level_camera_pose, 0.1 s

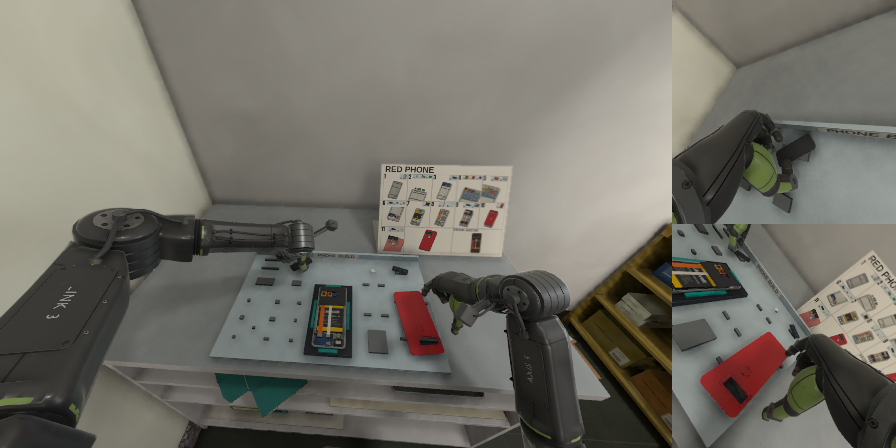R 246 487 299, 0 100 1, -37 -1 93, 61, tips 15 -5 124, 15 98 125, 6 44 74, -10 40 66, -22 39 59. L -120 530 484, 6 100 5, 59 0 -81, 19, tips 17 -23 106, 17 -70 108, 6 -44 74, -10 -40 66, -21 -39 60. Base. Camera 558, 0 61 79, 100 0 0
R561622325500600501463499593061t500500500i500500500m500500500r500500500l500500500 L470632371506600505559500419019t500500500i500500500m500500500r500500500l500500500 B500500500

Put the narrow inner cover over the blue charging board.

R562622325499600501463499593061t500501500i500501500r500501499l501500500 L471635372501600501559501419019
